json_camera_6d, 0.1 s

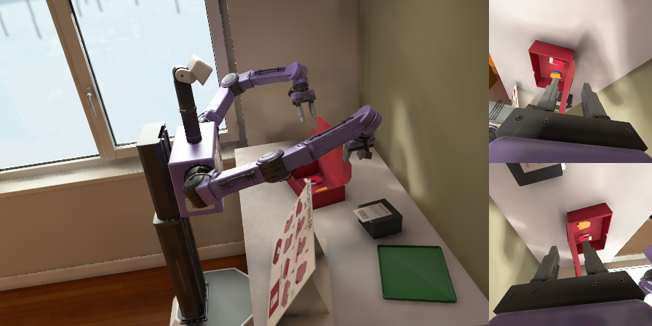R 394 -23 1529, -1 56 83, -97 21 -15, 45. L 284 -197 1867, 24 97 5, 94 -25 23, 44. Base. Camera 1825, -13 -86 -49
{"right": {"position": [0.394, -0.023, 1.529], "rotation": [0.256, 0.801, -0.541, -0.967, 0.206, -0.152], "gripper": 0.045}, "left": {"position": [0.284, -0.197, 1.867], "rotation": [-0.237, 0.012, 0.971, 0.940, -0.248, 0.233], "gripper": 0.044}, "base": [0.000, 0.000, 0.000]}

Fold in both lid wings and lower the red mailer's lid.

{"right": {"position": [0.395, -0.023, 1.533], "rotation": [0.301, 0.793, -0.529, -0.953, 0.240, -0.183], "gripper": 0.045}, "left": {"position": [0.287, -0.195, 1.865], "rotation": [-0.188, 0.012, 0.982, 0.952, -0.242, 0.185], "gripper": 0.044}, "base": [0.000, 0.000, 0.000]}
